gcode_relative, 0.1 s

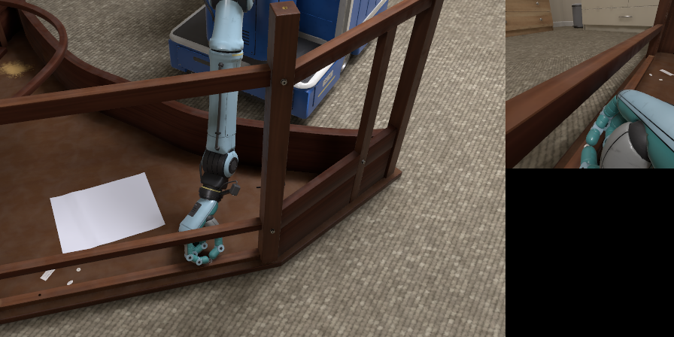R 972 312 40, 25 51 -82, 89 -45 -1, 0, tips 21 43 128, 22 65 130, 8 52 77, -12 49 69, -25 48 62. Camera 1666 823 1287, -60 -34 -72, -51 86 2

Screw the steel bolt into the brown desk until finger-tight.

G91 G1 X-0.2 Y-0.3 Z-0.1 A0.0 B0.0 C-5.5 S0.0
M100 (middle) 0.0 1.0 -1.0
M100 (ring) 0.0 0.7 -1.5
